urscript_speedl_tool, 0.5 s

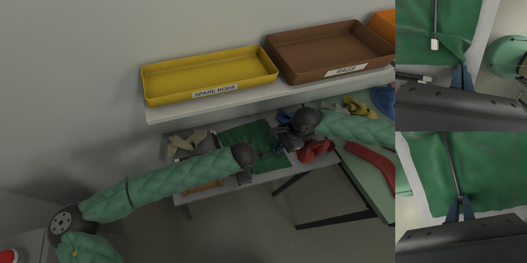R 321 731 355, -17 98 -5, -30 0 95, 11. L 149 733 240, 13 99 3, 21 0 -98, 2. Base. Camera 748, -2 85 52, 100 3 0

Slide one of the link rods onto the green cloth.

speedl(in_tool([-0.001, -0.001, 0.001, 0.00, -0.01, 0.00]), a=5) # right
rq_move(195) # right
speedl(in_tool([0.000, 0.001, 0.007, 0.00, 0.00, 0.00]), a=5) # left
rq_move(231) # left
set_base([0.000, 0.000, 0.000])
